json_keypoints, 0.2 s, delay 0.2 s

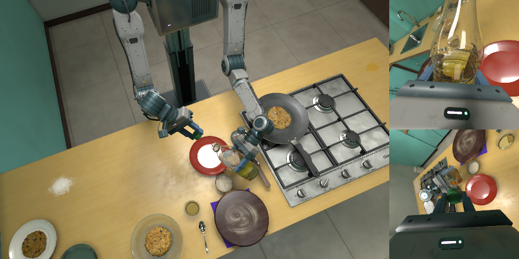R 633 -167 331, 45 53 -72, -12 -76 -64, 35. L 749 -49 149, 36 -78 -51, -84 -3 -54, 79. Camera 974 -273 1167, -39 12 -91, 37 93 -4
{"right": {"points": [578.6, -230.1, 416.8, 636.4, -145.5, 348.4, 629.7, -187.8, 313.1]}, "left": {"points": [705.8, 44.9, 210.9, 707.0, -50.0, 122.4, 790.3, -47.3, 176.2]}}

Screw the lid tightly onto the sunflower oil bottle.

{"right": {"points": [576.7, -229.1, 417.2, 632.4, -158.1, 337.5, 630.0, -173.4, 324.8]}, "left": {"points": [704.0, 46.5, 213.4, 709.9, -47.9, 127.2, 784.5, -45.7, 175.9]}}
